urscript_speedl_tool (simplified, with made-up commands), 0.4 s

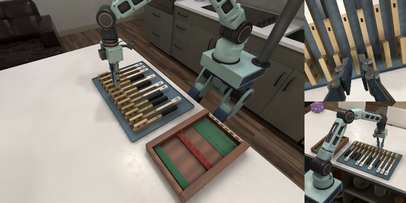R -177 474 598, -5 100 -3, 56 0 -83, 16. Base. Camera 562, 0 72 69, 100 1 0

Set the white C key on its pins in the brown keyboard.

speedl(in_tool([0.000, -0.001, 0.009, 0.00, -0.01, 0.00]), a=5)
rq_move(226)
set_base([0.000, 0.000, 0.000])
